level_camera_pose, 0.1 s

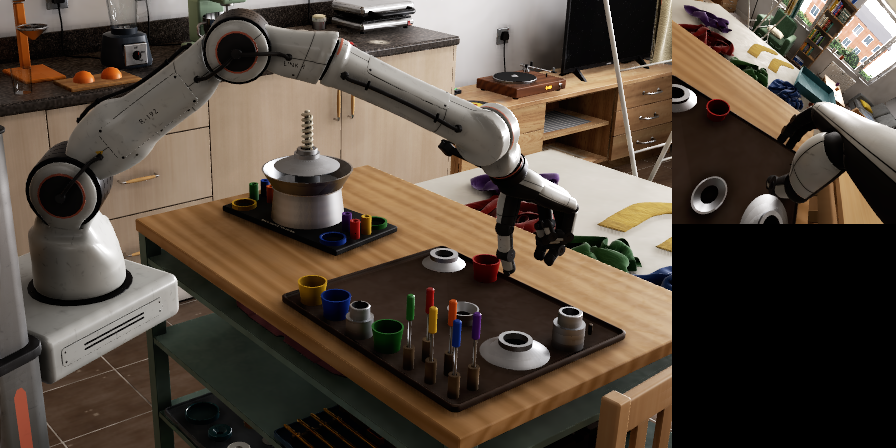R 343 695 1578, 1 100 0, 83 -1 56, 64, tips 21 24 177, 34 109 178, 9 109 178, -14 57 94, -30 55 84. Base. Camera 1703, 0 37 93, 100 0 0
R586674645501600500583499556064t500500500i500500500m500500500r500500500l500500500 B500500500

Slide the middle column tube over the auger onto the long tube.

R594676634502600501583498555065t500499500
